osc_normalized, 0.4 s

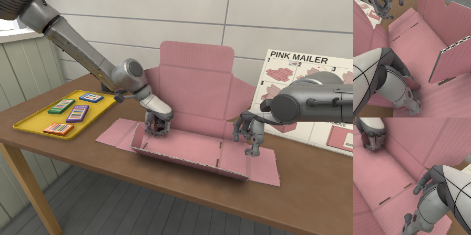R 585 -254 61, -20 16 -97, 84 53 -8, 30, tips 14 19 122, 16 82 124, 7 47 80, -11 43 71. L 604 17 2, -1 5 -100, -18 98 5, 1, tips 16 -30 120, 22 -45 117, 7 -48 68, -11 -47 60. Base. Camera 122 -235 411, 79 31 -52, 38 -92 3

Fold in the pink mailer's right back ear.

[0.263, -0.188, 0.084, 0.101, 0.278, -0.531, 0.72, 0.001, 0.081, -0.006, 0.014, -0.079, -0.024, 0.000, 0.000, -0.019, 0.000, 0.006, -0.019, 0.000, 0.000, 0.000, 0.000, 0.000, 0.000, 1.00, 0.000, 0.000, 0.000, 0.000, 0.000, 0.000, 0.000, 0.000, 0.000, 0.000, 0.000, 0.000, 0.000, 0.000, 0.000]
